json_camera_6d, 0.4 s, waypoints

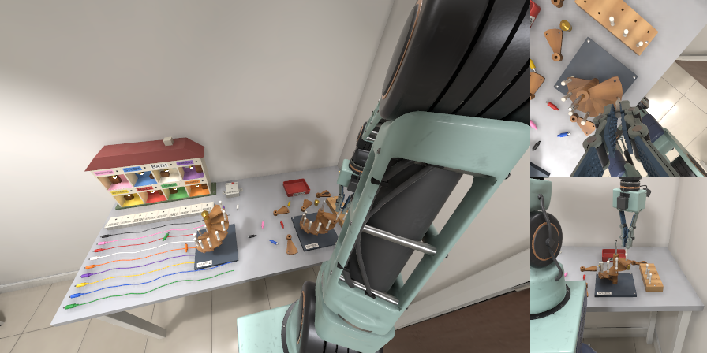R 274 110 630, 0 74 67, 91 28 -31, 8. Base. Camera 729, 0 -74 -67
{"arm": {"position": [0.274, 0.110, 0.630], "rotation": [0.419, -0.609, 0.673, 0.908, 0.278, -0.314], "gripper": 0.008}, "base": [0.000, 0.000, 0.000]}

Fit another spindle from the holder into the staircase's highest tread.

{"arm": {"position": [0.271, 0.114, 0.633], "rotation": [0.418, -0.606, 0.677, 0.908, 0.280, -0.311], "gripper": 0.000}, "base": [0.000, 0.000, 0.000]}
